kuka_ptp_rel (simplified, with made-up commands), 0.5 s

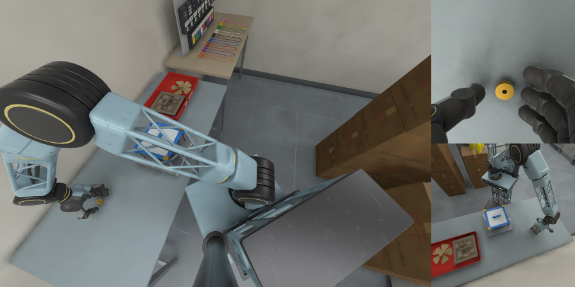R joints -55 48 17 92 -18 43 102, 348 670 31, -1 0 -100, 92 -38 0, 47, tips 0 -36 176, 30 34 178, 0 34 178, -30 34 178. Torso joints 491. Camera 0 176 805, 44 -21 -87, -43 -90 0

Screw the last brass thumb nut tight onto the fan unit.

PTP_REL {A1 -0.17, A2 0.60, A3 -0.25, A4 -0.02, A5 -0.11, A6 -0.57, A7 0.07}
GRIP(8.7)
SET_thumb({thumb_x 0.0, thumb_y 9.6, thumb_z -0.9})
SET_index({index_x 0.0, index_y -8.0, index_z 0.1})
SET_middle({middle_x 0.0, middle_y -8.1, middle_z -0.5})
SET_ring({ring_x 0.0, ring_y -7.0, ring_z -0.4})
